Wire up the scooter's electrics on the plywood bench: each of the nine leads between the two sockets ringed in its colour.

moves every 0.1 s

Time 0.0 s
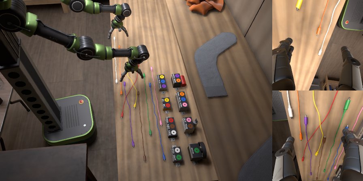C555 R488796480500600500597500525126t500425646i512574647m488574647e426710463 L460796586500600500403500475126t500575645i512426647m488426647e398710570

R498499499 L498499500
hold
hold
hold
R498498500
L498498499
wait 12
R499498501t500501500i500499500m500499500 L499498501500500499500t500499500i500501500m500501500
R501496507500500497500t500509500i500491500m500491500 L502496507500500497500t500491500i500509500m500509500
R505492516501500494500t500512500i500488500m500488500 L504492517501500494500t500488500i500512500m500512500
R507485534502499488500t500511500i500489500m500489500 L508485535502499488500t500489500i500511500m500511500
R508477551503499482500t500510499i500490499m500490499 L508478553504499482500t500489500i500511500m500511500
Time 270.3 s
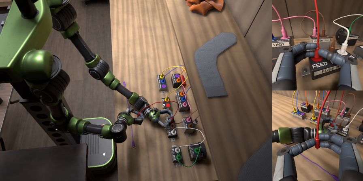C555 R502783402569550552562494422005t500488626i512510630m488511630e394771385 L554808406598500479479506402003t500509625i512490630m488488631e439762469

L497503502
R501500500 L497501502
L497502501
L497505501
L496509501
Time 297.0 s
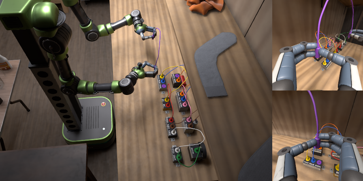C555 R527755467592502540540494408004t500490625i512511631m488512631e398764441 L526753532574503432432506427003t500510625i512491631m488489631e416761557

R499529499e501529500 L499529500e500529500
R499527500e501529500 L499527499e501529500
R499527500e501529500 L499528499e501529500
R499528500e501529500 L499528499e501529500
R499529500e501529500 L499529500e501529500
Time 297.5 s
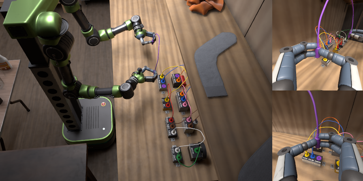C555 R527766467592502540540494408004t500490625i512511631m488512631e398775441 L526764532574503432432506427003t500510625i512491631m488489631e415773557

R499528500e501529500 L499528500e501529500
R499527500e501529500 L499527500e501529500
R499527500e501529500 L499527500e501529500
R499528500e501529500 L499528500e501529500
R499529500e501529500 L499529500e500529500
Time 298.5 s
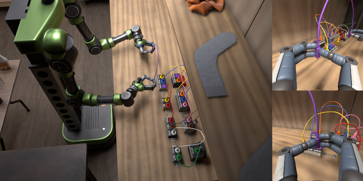C555 R527788467592502540540494408004t500490625i512511631m488512631e398798441 L526786532574503433432506426003t500510625i512491631m488489631e416795557

R499513499e502521500 L499513500e501520500
R499507500
hold
hold
hold
R501501501 L503501496
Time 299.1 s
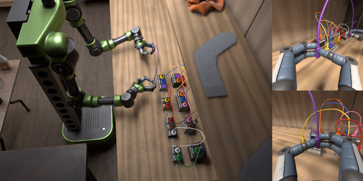C555 R527790467592502540540494408004t500490625i512511631m488512631e398803441 L526789532574503432432506427003t500510625i512491631m488489631e416800557

R503503502 L509502490499500500500
R508505503 L519503481
R512507505 L528505473498500500500
R515509506 L536506466498500500500
R517511507499500500500 L541506462498500500500
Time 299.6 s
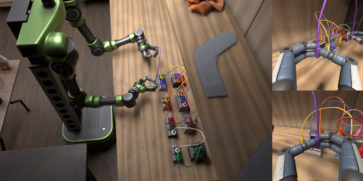C555 R529792468592502540540494408004t500490625i512511631m488512631e401803440 L532790527574502432432505427003t500510625i512491631m488489631e421799556

R518511507 L543506459t500483488i500517488m500519488
R518511508 L543506458t500481485i500519486m500521486
R519511508 L543506458t500479483i500521485m500522484
R519511508499500499500 L543506459
R519511508 L543506459
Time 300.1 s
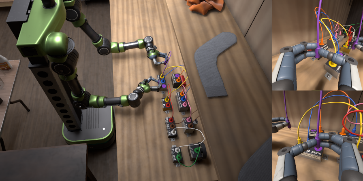C555 R538797471592502540540493408004t500490625i512511631m488511631e408803439 L551793509574500432432504427003t500510625i512491630m488489631e436793553

R518511508 L543506459
R517511508499500500500 L542506460502499500500
R516510507 L539505462
R513508505 L531504470502500500500
R510505504 L522502478502500500500
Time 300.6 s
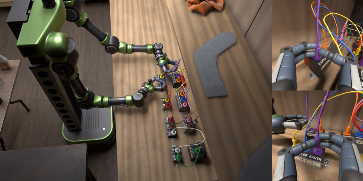C555 R545801474592502540540491409004t500490625i512511631m488511631e414803439 L567795494574501432432505426003t500510625i512491630m488489631e452783548

R505503503 L512501487t500481486i500518487m500520487
Lt500484489i500516489m500518489
R500500501 L501500498t500485491i500515491m500517490
Li500515490
hold
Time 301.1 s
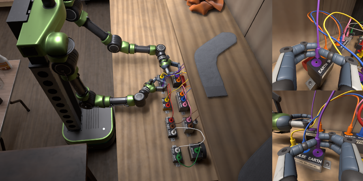C555 R546802475592502540540491409004t500490625i512511631m488511631e416803439 L571796491574502432432506427003t500510626i512491631m488489631e456780546

hold
hold
hold
hold
L499499501
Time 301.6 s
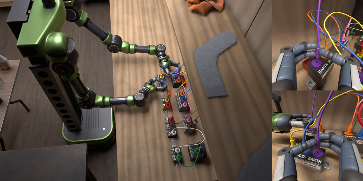C555 R546803475592502540540491409004t500490625i512511631m488511631e416803439 L571796491574502432432506427003t500510626i512491630m488489631e456780546

hold
hold
hold
hold
L499502500
L499505501501500499500
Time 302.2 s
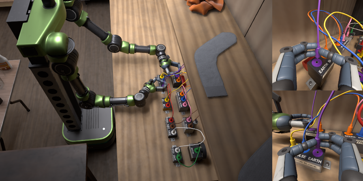C555 R546803475592502540540491409004t500490625i512511631m488511631e416803439 L571796491574502432432506427003t500510626i512491630m488489631e456780546

L500507501
L500508501
L500507500
L499507499
L499506499
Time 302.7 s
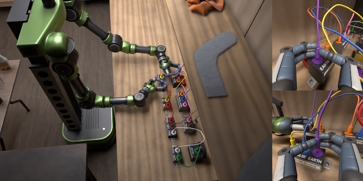C555 R546803475592502540540491409004t500490625i512511631m488511631e416803439 L571799491574502432432507427003t500510626i512491630m488489631e457779546

L498506500
L498506501
L498506501t500482487i500517488m500519487
Lt500480484i500519486m500521485
Lt500478482i500521485m500523484
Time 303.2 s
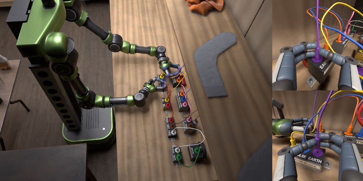C555 R546802475592502540540491409004t500490625i512511631m488511631e416803439 L571801491574502432432508427003t500510626i512491630m488489631e458778546

hold
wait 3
L499502501
L499500501500500500500
L499499501
hold
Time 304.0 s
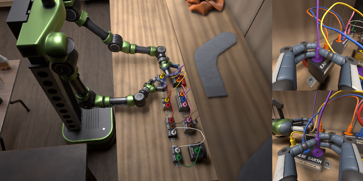C555 R546803475592502540540491409004t500490625i512511631m488511631e416803439 L571801491574502432432507427003t500510626i512491631m488490631e458778546

Lt500484488i500515489m500517488
Lt500496498i500503496m500504495
Lt500506503i500494500m500495499
L499499500t500508504i500492500m500494499
Lt500508504i500492501m500494500
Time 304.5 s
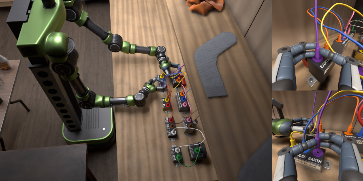C555 R546802475592502540540491409004t500490625i512511631m488511631e416803439 L571801491574502432432507427010t500514628i512487630m488486630e458779546

Lt500506503i500496501m500497501
L499498500i500499500
Lt500502501
L500498499i500501500m500501500
hold
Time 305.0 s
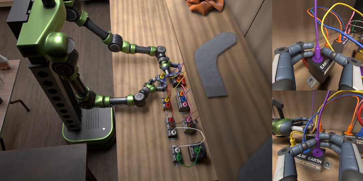C555 R546803475592502540540491409004t500490625i512511631m488511631e416803439 L571800491574502432432507427020t500520631i512483631m488483631e458778546

L501499498t500499499
Lt500498499
Lt500497499
hold
Lt500498499
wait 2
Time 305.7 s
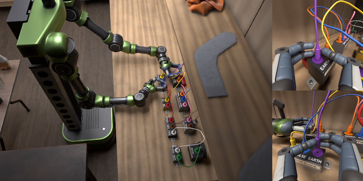C555 R546803475592502540540491409004t500490625i512511631m488511631e416803439 L572800491574502432432507427016t500517629i512484631m488484631e459778546

L498499501
Lt500496500i500504500m500504500
Lt500495500i500505500m500505500
L498499500i500505500m500505500
Lt500501500i500505500m500501500
Lt500494496i500505497m500505497
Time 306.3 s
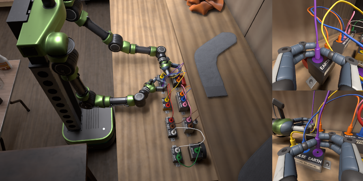C555 R546803475592502540540491409004t500490625i512511631m488511631e416803439 L572800491574502432432507427010t500515630i512488631m488487631e458778546

Lt500483488i500513492m500514492
Lt500475478i500519486m500521486
Lt500474477i500521486m500522485
Li500520486
R499502501 Lt500476480i500520487
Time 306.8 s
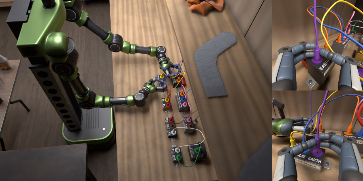C555 R546803475592502540540491409004t500490625i512511631m488511631e416803439 L572800490574502432432507427005t500511627i512489629m488488630e458778546

R499505501499500499500 Lt500477480
R499507501
R499508501
R500507501 L498500501
R500507501 L498501501
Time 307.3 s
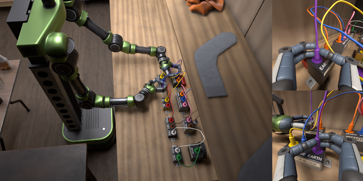C555 R546805475592502540540490409004t500490625i512511631m488511631e416803439 L572800490574502432432507427005t500511627i512489629m488488630e458778546

R500507501 L498502501
R499509501 L498505501
R498511500t500516490i500483489m500482489 L498508501
R497513500t500518487i500481487m500480487 L498511501
R497515500t500520484i500479485m500478485 L498513501
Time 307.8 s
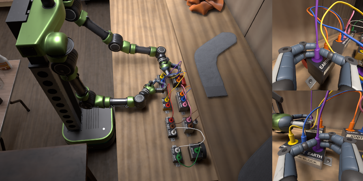C555 R546807475592501540539490409004t500491625i512511631m488512631e416802439 L571801491574501432432508427005t500511626i512489629m488488630e459777546

R498517499t500521483i500478484m500477484 L498515501
R498519499 L498514501
R497520499 L498516501
hold
hold
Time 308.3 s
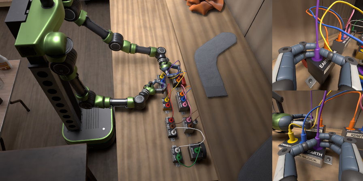C555 R546809475592500540539490409003t500491625i512511631m488511631e416802439 L571802490574500432433508427005t500511626i512489629m488488630e461776546

hold
hold
hold
hold
hold
hold
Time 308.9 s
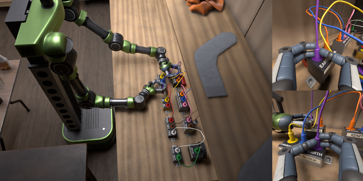C555 R546809475592500540539490409003t500491625i512511631m488511631e417802439 L571802490574501432433508427005t500511626i512489629m488488630e461776546

R498510500500500501500 L498510501500500501500
R499505500 L499505501
R499502500500500500500 L499501501
R499499500t500516488i500482489m500482489 L499499501499500500500t500477481
R499499500500500499500t500506497i500493497m500493497 L499498501t500483487i500514491m500516490
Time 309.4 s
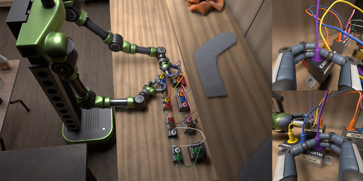C555 R546808475592501540539490409004t500491625i512511631m488511631e416803439 L571802490574501432432508427005t500511626i512489629m488488630e459777546

R499499501t500499500i500501500m500501500 Lt500496498i500503498m500504497
R499499501t500498500i500502500m500502500 Lt500506503i500494501m500496500
Rt500497500i500503500m500503500 Lt500508503i500493501m500494500
Rt500496500i500503499m500503499 Lt500508502i500493501m500494500
Ri500503499m500503499 Lt500506502i500496501m500497501
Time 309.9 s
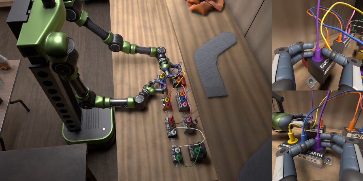C555 R546808475592500540539489409012t500486626i512515631m488515631e415803439 L572802491574500432433508427020t500519629i512482630m488482630e459778546

Li500499500m500499500
Rt500499501i500503500m500502500
Rt500498502i500502500
Rt500497503i500501500 Lt500499500
R499499500 Lt500499499
R499498500t500498502 L498498501
R497496499 L497496502t500499499
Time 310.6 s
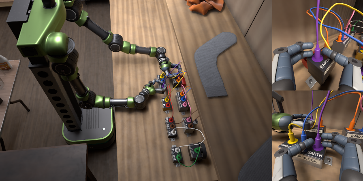C555 R546808475592500540539489409018t500482629i512518631m488517631e415803439 L571801491574500432433508427021t500520630i512482631m488482630e458778546

R495493499 L496493503t500499499
R493492498 L494492504t500499500
R491491497 L492490506t500499500
R487489495 L487488510
R482485494t500496500i500504500m500504500 L481485514t500504500i500496500m500496500
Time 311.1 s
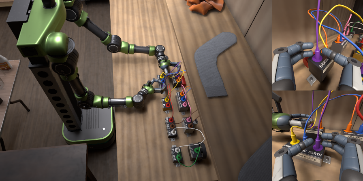C555 R543805474592500540539489409019t500482629i512518631m488518631e413803439 L569798493574500432433508427020t500519629i512482631m488482630e455781547

R478482493t500487500i500512500m500512500 L473483519499500500500t500515500i500488500m500487500
R475480493501500500500t500487500i500512500m500512500 L465483522498500500500t500517500i500488500m500488500
R473480493 L457483526t500515499
R472480493501500501500 L451483528497500500500t500505500
R471480493 L447483530497500500500t500498500
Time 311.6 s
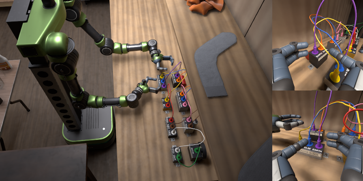C555 R534797471592500540539490409044t500468629i512530631m488530631e404803440 L555792502574500433433506426049t500536629i512470631m488470631e441791550

R470480493501500501500 L445483530t500496500
R469479493 L444483531t500496500
R469479493 L443483531499501500500t500498500
R469479493501500500500 L443483532
R469479493501500501500 L443483532
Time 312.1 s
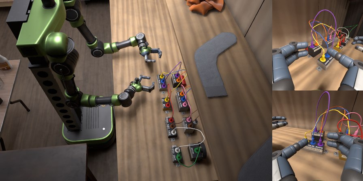C555 R522790468592501540540492409045t500468629i512530631m488530631e394803441 L533785515574499433433504426045t500532629i512469631m488470631e421799553

R469479493 L443483532501500500500
R469479493 L444483531
R470479493 L445483530502500501500
R472480494501500501500 L449484528503500501500
R478484495 L459487523
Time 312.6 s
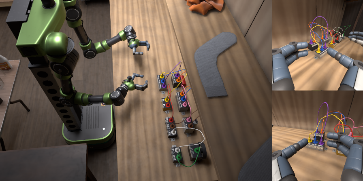C555 R511782466592502539540493408045t500468629i512530631m488530631e385801443 L512779527574501433433505426045t500532629i512469631m488470631e405803553

R484489496 L470491517
R490493498 L482494510501501500500
hold
hold
hold
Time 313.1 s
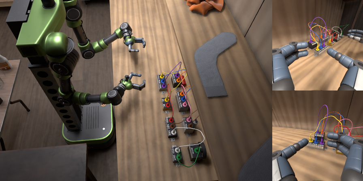C555 R508780465592502540540494408045t500468629i512530631m488530631e382800445 L506777530574503432432506427045t500532629i512469631m488470631e401803552

hold
hold
hold
hold
hold
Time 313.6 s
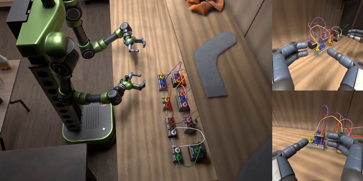C555 R507780465592502540540494408045t500468629i512530631m488530631e382800445 L506777530573502432432506427045t500532629i512469631m488470631e401803552

hold
hold
hold
hold
hold
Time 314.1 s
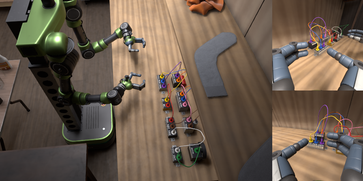C555 R507780465592502540540494408045t500468629i512530631m488530631e382800445 L506777530573502432432506427045t500532629i512469631m488470631e401803552

done
